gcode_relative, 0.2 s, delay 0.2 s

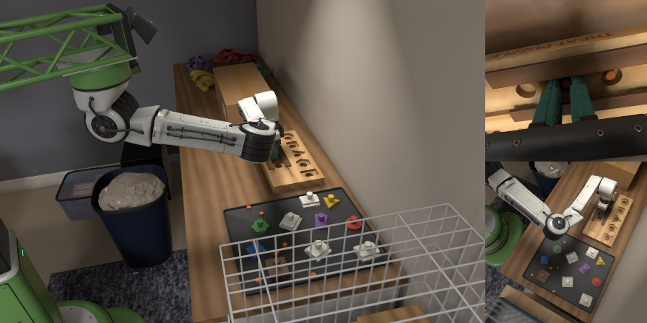R 866 83 41, 8 -3 -100, 32 95 0, 17. Base. Camera 213 -928 852, 38 73 -57, 86 -50 -7

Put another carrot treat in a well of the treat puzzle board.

G91 G1 X-14.8 Y-16.3 Z20.1 A0.2 B0.2 C0.0 S16.7
